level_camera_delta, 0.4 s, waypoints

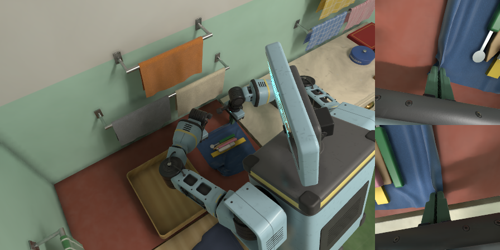R 204 1192 814, 0 100 -1, -54 1 84, 2. L 19 1200 703, 1 100 -1, 54 -1 -84, 3. Base. Camera 1220, -3 83 55, 100 3 0

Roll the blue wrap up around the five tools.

R507478487500501500498 L507472487499500500503 B500500500
